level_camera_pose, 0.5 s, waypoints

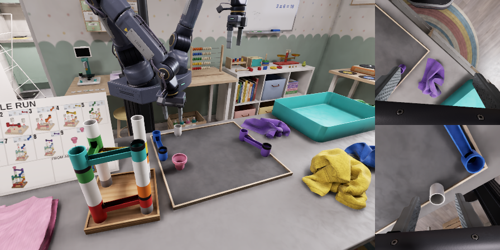R -59 385 737, 5 97 22, -98 0 22, 52. L 223 120 984, 0 100 0, 56 0 83, 110. Base. Camera 1298, 0 50 87, 100 -1 0
R485596434505597522402500522052 L556530496500600500556500583110 B500500500

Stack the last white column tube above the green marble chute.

R489609448502596526400500506052
